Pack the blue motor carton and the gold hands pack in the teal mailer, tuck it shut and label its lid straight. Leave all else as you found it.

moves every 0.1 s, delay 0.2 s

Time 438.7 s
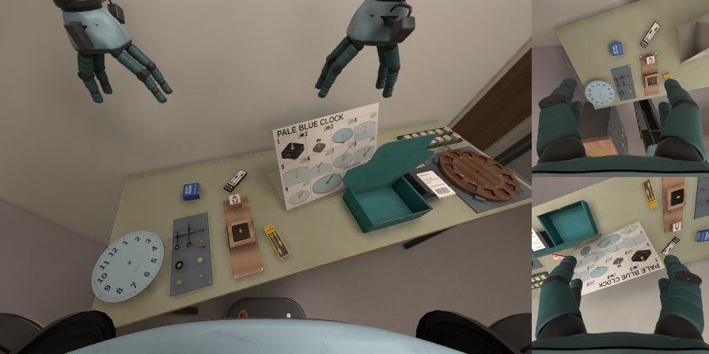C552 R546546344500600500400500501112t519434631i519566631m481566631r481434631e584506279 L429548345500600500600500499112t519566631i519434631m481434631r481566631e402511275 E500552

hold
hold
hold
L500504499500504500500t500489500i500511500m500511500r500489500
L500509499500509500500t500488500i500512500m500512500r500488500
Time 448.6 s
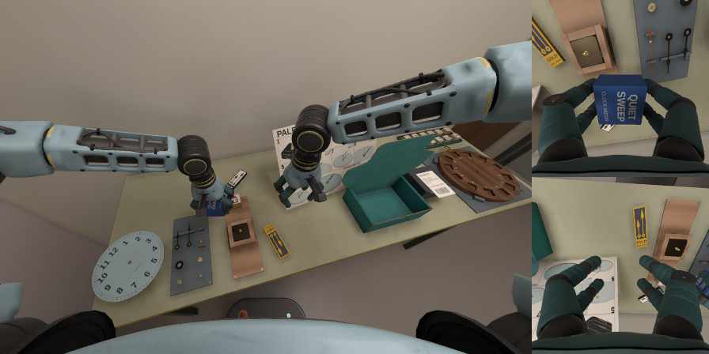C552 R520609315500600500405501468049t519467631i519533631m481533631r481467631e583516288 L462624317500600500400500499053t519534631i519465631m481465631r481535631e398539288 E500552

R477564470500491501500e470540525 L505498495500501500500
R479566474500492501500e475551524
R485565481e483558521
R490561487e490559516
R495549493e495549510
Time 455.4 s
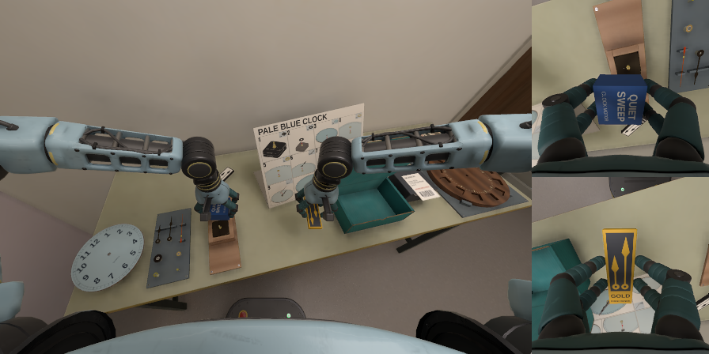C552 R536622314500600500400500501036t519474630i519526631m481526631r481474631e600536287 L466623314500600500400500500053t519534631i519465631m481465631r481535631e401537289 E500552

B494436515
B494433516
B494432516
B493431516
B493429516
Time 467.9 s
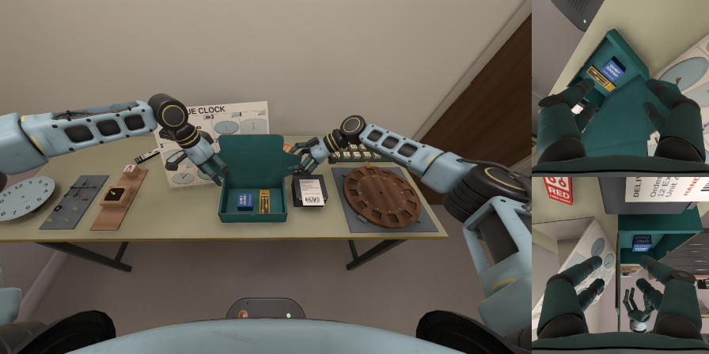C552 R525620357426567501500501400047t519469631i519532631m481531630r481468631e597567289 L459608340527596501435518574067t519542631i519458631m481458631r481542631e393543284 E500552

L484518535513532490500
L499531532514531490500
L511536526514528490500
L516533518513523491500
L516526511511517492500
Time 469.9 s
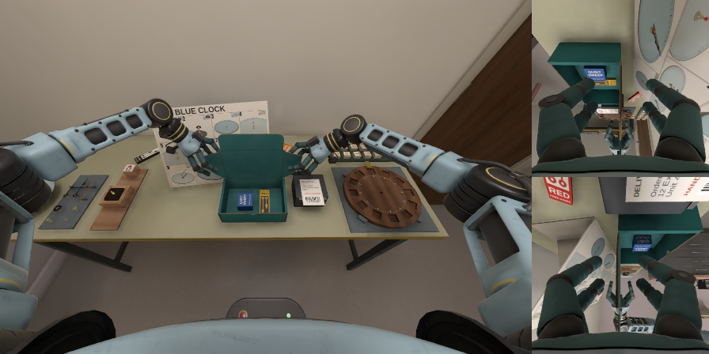C552 R525620357426567501500501400047t519469631i519532631m481531630r481468631e597567288 L454618358550587500500500600067t519542631i519458631m481458631r481542631e397555288 E500552

Rt500505500i500495500m500495500r500505500 Lt500495500i500505500m500505500r500495500
Rt500505500i500495500m500495500r500505500 Lt500495500i500505500m500505500r500495500
Rt500505500i500495500m500495500r500505500 Lt500495500i500505500m500505500r500495500
Rt500505500i500495500m500495500r500505500 Lt500495500i500505500m500505500r500495500
Rt500505500i500495500m500495500r500505500 Lt500495500i500505500m500505500r500495500
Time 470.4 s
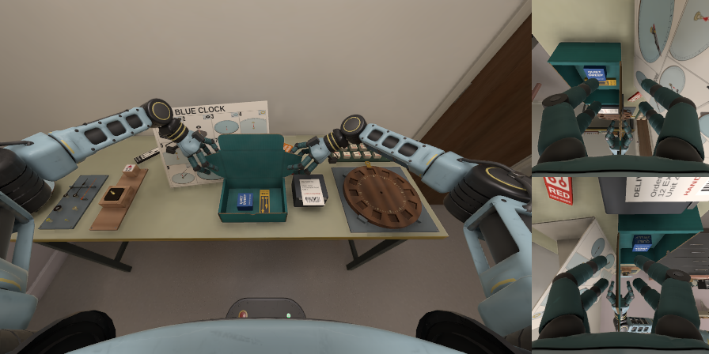C552 R525620357426567501500501400033t519476631i519525631m481525631r481475631e597567288 L454618358550587500500500600053t519534631i519465631m481465631r481535631e397555288 E500552

Rt500505500i500495500m500495500r500505500 Lt500495500i500505500m500505500r500495500
Rt500505500i500495500m500495500r500505500 Lt500495500i500505500m500505500r500495500
Rt500505500i500495500m500495500r500505500 Lt500495500i500505500m500505500r500495500
Rt500505500i500495500m500495500r500505500 Lt500495500i500505500m500505500r500495500
Rt500505500i500495500m500495500r500505500 Lt500495500i500505500m500505500r500495500
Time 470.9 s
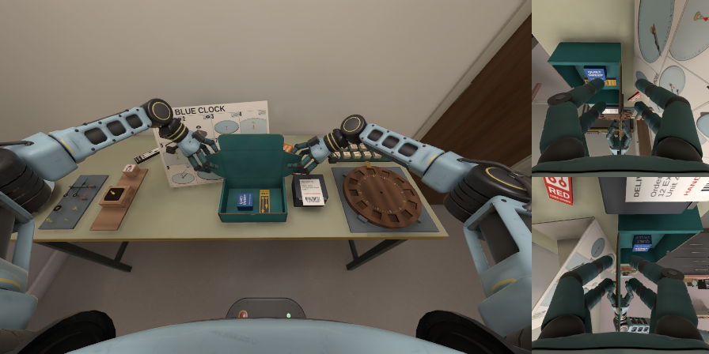C552 R525620357426567501500501400018t519483631i519518631m481518631r481482631e597567288 L454618358550587500500500600039t519527631i519472631m481472631r481528631e397555288 E500552

Rt500505500i500495500m500495500r500505500 Lt500495500i500505500m500505500r500495500
Rt500505500i500495500m500495500r500505500 Lt500495500i500505500m500505500r500495500
Rt500501500i500495500m500495500r500505500 Lt500495500i500505500m500505500r500495500
Ri500495500m500495500r500505500 Lt500495500i500505500m500505500r500495500
Ri500495500m500495500r500505500 Lt500495500i500505500m500505500r500495500
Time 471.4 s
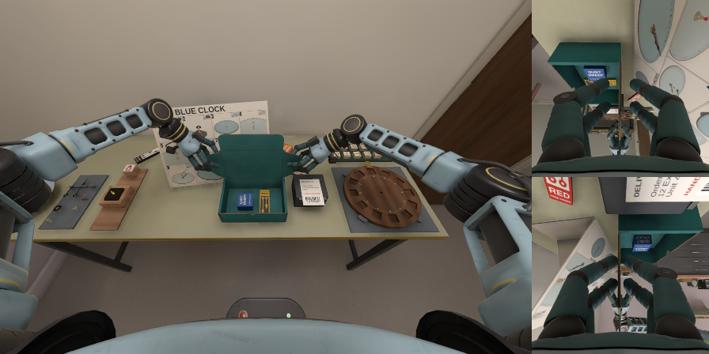C552 R525620357426567501500501400004t519490631i519511631m481511631r481489631e597567288 L454618358550587500500500600024t519519631i519479631m481479631r481521631e397555288 E500552

Rt500502499i500498499m500499499r500502499 Lt500495500i500505500m500505500r500495500
Rt500508497i500491495m500491495r500510495 Lt500495500i500505500m500505500r500495500
Rt500514494i500482490m500482490r500519489 Lt500495500i500505500m500505500r500495500
Rt500516492i500477486m500477486r500523486 Lt500495500i500505500m500505500r500495500
Rm500478487 Lt500495500i500505500m500505500r500495500
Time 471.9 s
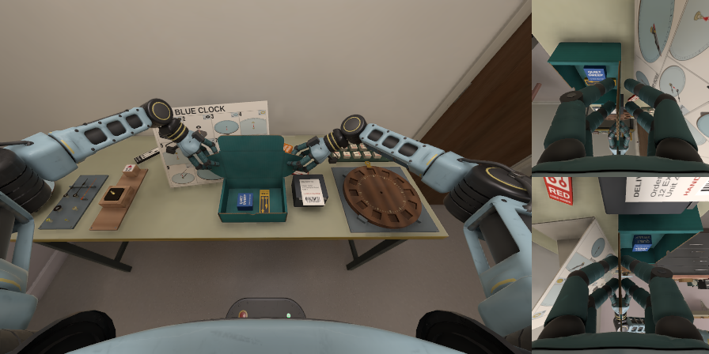C552 R525620357426567501500501400000t519491631i519507631m481508631r481492631e597567288 L454618358550587500500500600010t519512631i519486631m481486631r481514631e397555288 E500552

Rt500514493r500522488 Lt500496500i500505500m500505500r500495500
L501499498500499500500t500499500i500505500m500501500r500495500
R500499498500504500500 L501499496500495500500t500496498i500505498m500505498r500495498e498496499
R500499496500509500500 L502500494500490500500t500490495i500514493m500514493r500488493
R500499493500517500500 L502500491500483500500t500485491i500521487m500522487r500480488
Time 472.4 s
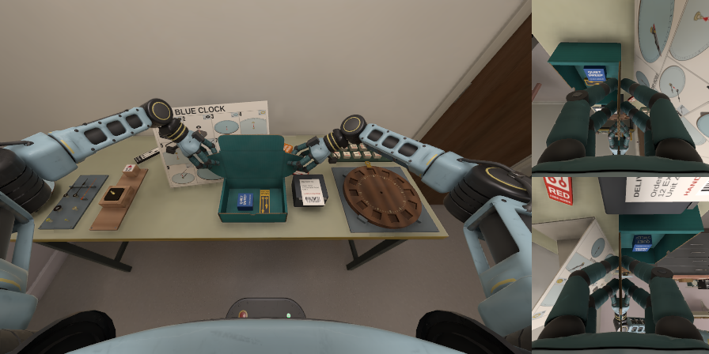C552 R525620357426567501500501400000t519493630i519506630m481507630r481493630e597567288 L454618358550587500500500600000t519507632i519491632m481490632r481508631e397555288 E500552

R499499490500525500500e526489482 L502499489500475499500t500484491i500523486m500523486r500479487
R498499487500531500500e528484480 L503499487500469499500i500522487m500522487r500480488
R497499486500535500500e524476484 L504499487500465499500m500522488
R495499485500535501500e517472489 L505499487500465500500t500485492e486487485
R494500485500534501500e510472495 L506499488500466499500e490487490
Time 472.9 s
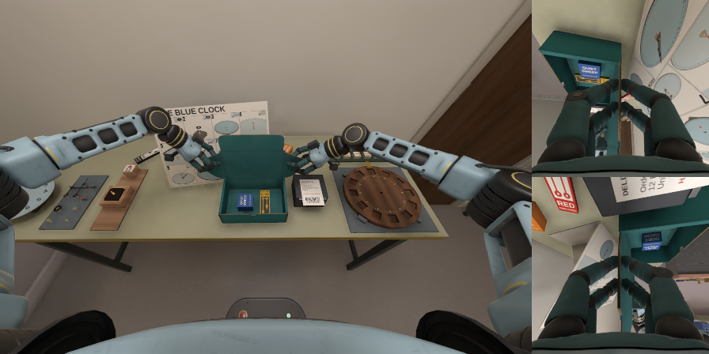C552 R524620356428568518477501403000t519493630i519506630m481507630r481494630e604564283 L454618356548587512476500597000t519506630i519493630m481492630r481506630e391553283 E500552

R492500485499533502500e506487496 L507499489500466499500
R490500485499534502500 L508499490500465499500
R489499487500536502500 L510499490500463499500
R489499490501538501500 L511498491500462499500
R488498493501540501500 L512498492500461499500
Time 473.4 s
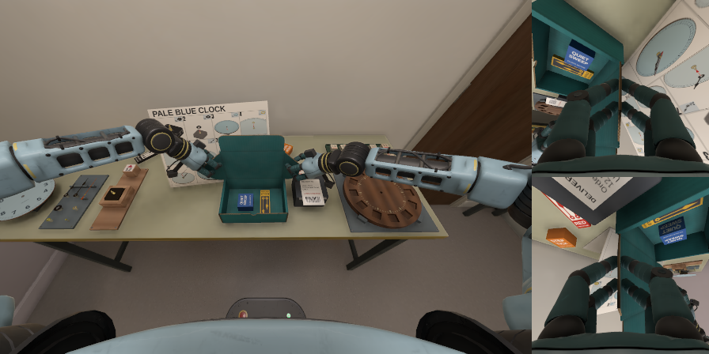C552 R523620352444568547436501423000t518493631i519506630m481506630r481493631e610557280 L456618352538587533435499576000t519506630i519493630m481492631r481505630e387549278 E500552

R487498494501540501500t500515492i500479488m500480489r500522488 L513498494500461499500
R486498495501540501500 L513498495501461499500
R485498496501540501500 L514498496501461500500e524498525
R486500495503539501500 L514499495503462499500e526500525
R486501493507538501500 L514501493506464499500e526504524
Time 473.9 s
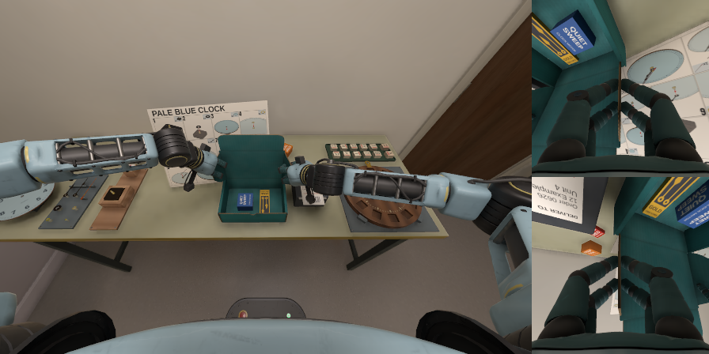C552 R519620349473567569407500463000t518493630i519506630m481506630r481493631e603568283 L459618350517587547406500535000t519506630i519493630m481493630r481506630e390547281 E500552

R489506488515531502500 L511506487514470498500e520511518
R493510481524520502500e469519508 L507511479524481498500e511517510
R497516476531510502500e479528495 L504516474532491499500
R500520475536503501500 L502520471537498500500
R501523476537499500500 L502523473537502500500
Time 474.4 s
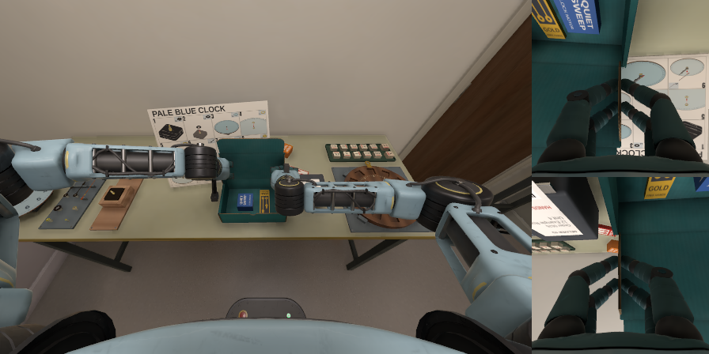C552 R515621346505557582400499507000t518493630i519506630m481506630r481493631e587577291 L463619346495580560400500492000t519506630i519493630m481493630r481507630e398550289 E500552

R502524479536497499500 L501524476535503501500
R501522483531497498500 L501522480531504501500e509544498
R501518487524497498500 L501519485524503501500e508539496
R501513491516498498500 L501513489517503501500e506530495
R501507494509499499500
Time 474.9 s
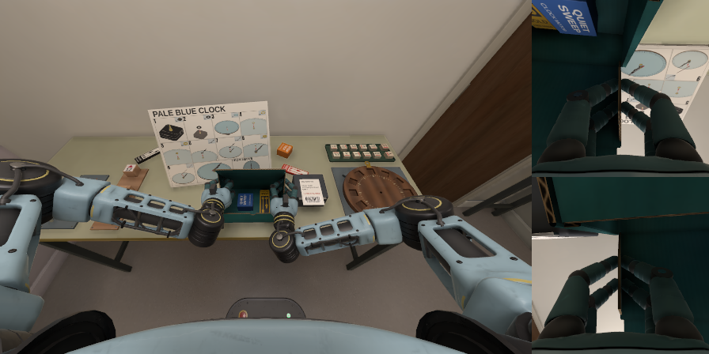C552 R515629339505514599400496506000t518493630i519506630m481507630r481493631e581589287 L463627338495545589400504493000t519506630i519493630m481493630r481507630e400563289 E500552

hold
L501501497502500501500m500520489
hold
hold
hold
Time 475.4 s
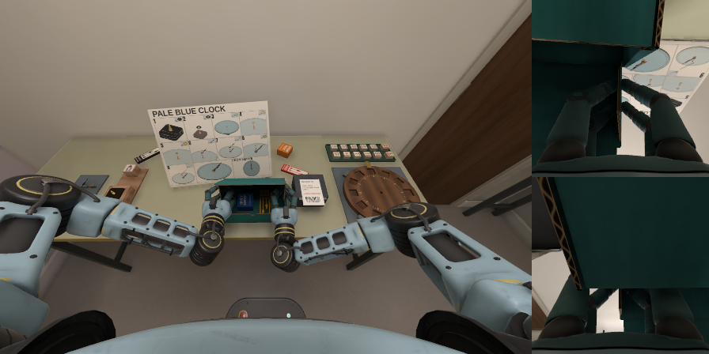C552 R515631337503500600400496503000t518493630i519506630m481506630r481493631e579592285 L463629335498531595400505496000t519506630i519493630m481494630r481507630e401570287 E500552

Lt500492496i500511494m500510495r500489495
Lt500501500i500499500m500500499r500501500e499504498
Lt500502500i500498500m500498500r500502500
Lt500504500i500496500m500496500r500504500
Lt500510500i500490500m500489501r500509500
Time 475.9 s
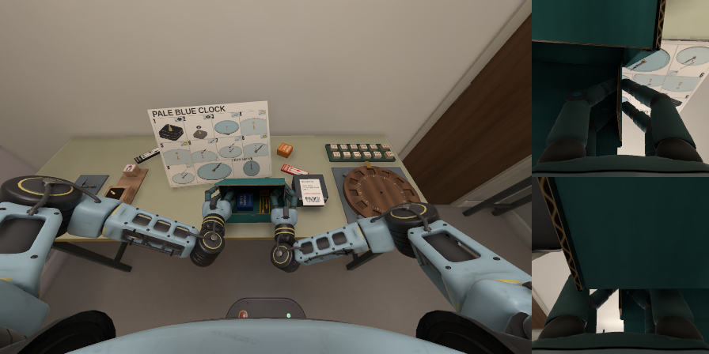C552 R515631337503500600400496503000t518493630i519506630m481506630r481493631e579592285 L463629335498531595400505496000t519507631i519491631m481493630r481509631e401571287 E500552

Lt500521499i500478500m500478500r500524499
Lt500526499m500479501r500522500
Lt500519499i500486500m500485500r500514500
Lt500506500
Lt500498501
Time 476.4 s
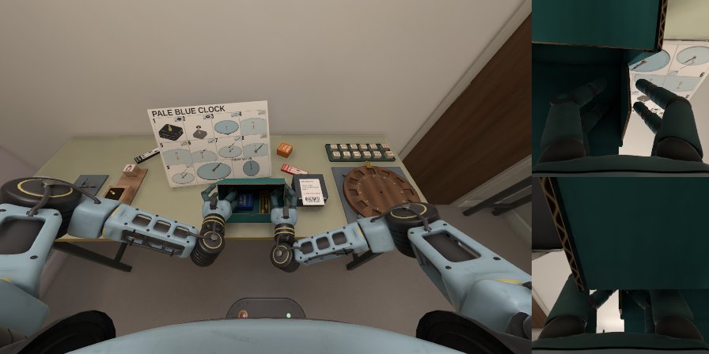C552 R515631337503500600400496503000t518493630i519506630m481507630r481493631e579592285 L463629335497531595400504496043t519532630i519472631m481473631r481530631e400571287 E500552

hold
Le497504496
L500500498498500502500t500499500
L501500497495501504500
L501500496491503508500
